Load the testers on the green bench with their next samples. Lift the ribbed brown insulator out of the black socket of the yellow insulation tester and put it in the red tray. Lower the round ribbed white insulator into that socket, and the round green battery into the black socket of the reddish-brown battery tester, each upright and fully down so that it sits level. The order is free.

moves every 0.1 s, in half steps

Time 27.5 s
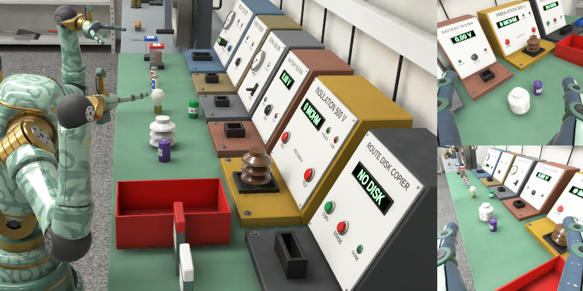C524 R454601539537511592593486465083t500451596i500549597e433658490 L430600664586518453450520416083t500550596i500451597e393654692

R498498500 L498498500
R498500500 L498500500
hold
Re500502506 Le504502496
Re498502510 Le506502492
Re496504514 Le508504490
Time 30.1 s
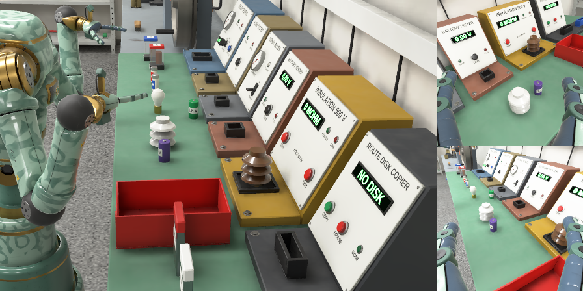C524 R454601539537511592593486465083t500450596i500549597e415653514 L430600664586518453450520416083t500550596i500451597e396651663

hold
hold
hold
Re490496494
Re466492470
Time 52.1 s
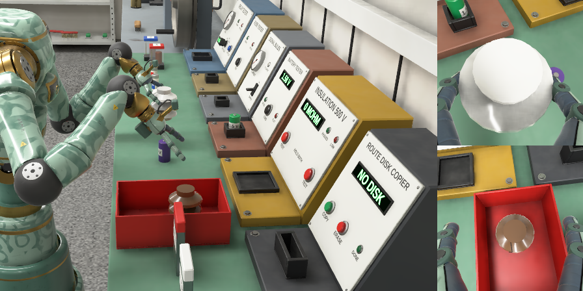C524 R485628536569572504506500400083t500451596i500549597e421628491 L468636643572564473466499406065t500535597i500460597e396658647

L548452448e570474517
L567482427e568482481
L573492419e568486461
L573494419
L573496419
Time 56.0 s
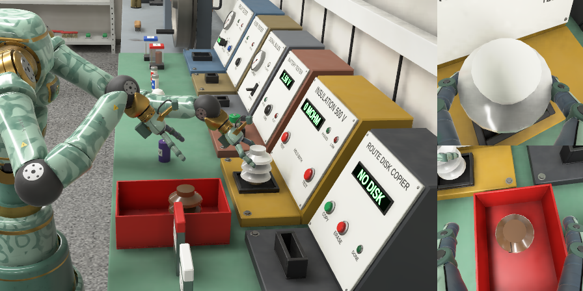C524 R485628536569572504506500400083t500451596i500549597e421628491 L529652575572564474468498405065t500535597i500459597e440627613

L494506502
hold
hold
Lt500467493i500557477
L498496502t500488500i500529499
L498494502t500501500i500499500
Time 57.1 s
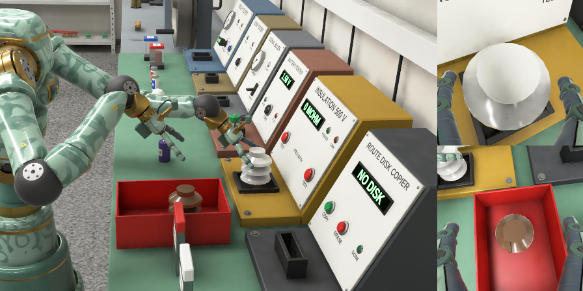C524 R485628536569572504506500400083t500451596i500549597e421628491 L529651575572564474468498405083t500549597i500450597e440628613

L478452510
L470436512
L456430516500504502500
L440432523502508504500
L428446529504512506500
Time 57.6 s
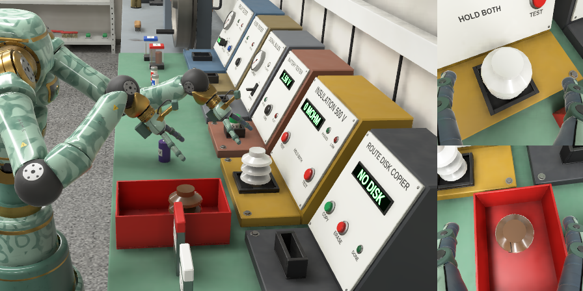C524 R485628536569572504506500400083t500451596i500549597e421628491 L519635579571565473465498406083t500550596i500450597e438633619

L420458529504514508500e488522538
L426466527504512508500
L436474525502512508500
L450480518502510506500
L464486512502506504500
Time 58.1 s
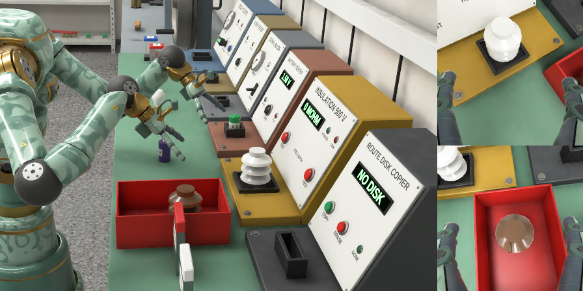C524 R485628536569572504506500400083t500451596i500549597e421628491 L502627585563571468455499411083t500550596i500450597e435638626

L482490506
L492494504
hold
L498500502
hold
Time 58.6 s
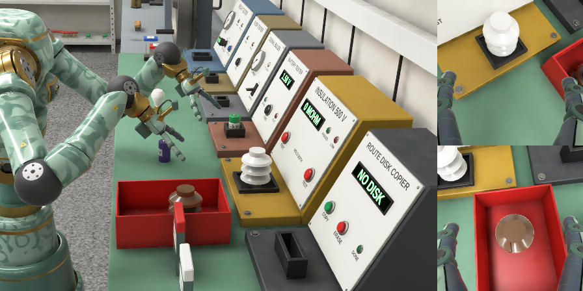C524 R485628536569572504506500400083t500451596i500549597e421628491 L500626586562571467454499411083t500550596i500450597e435638627

hold
hold
hold
hold
hold
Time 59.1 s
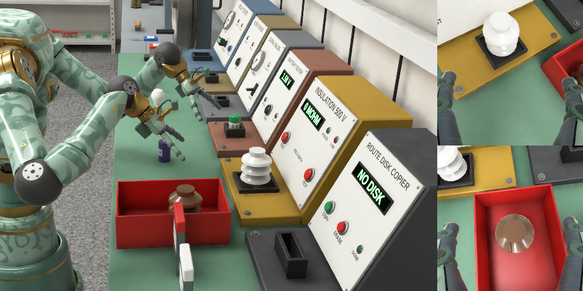C524 R485628536569572504506500400083t500451596i500549597e421628491 L500627586562571467454499411083t500550596i500450597e435638627

hold
hold
hold
hold
hold
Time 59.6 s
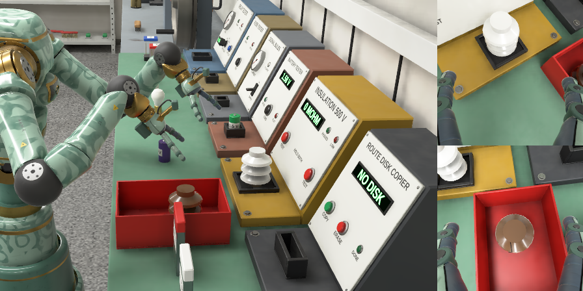C524 R485628536569572504506500400083t500451596i500549597e421628491 L500627586562571467454499411083t500550596i500450597e435638627

done
